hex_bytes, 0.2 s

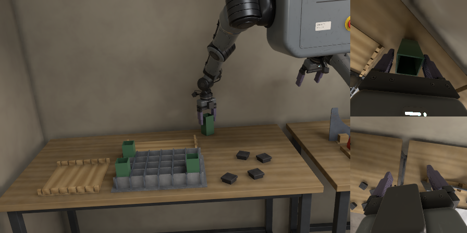R 607 452 1600, -11 90 42, 95 -2 30, 94. L 123 663 1719, 0 100 0, 86 0 51, 74. Base. Camera 742, -3 34 94, 100 8 0

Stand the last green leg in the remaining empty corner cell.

8008008008008008000008007F8801800800800A33800800800
